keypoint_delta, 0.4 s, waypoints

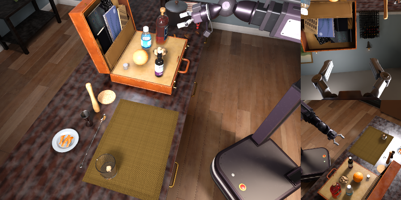R 118 486 814, -89 42 19, -21 -1 -98, 70. Camera 895, -1 79 62, 100 1 0

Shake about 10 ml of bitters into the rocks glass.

R500513500500500500500500500
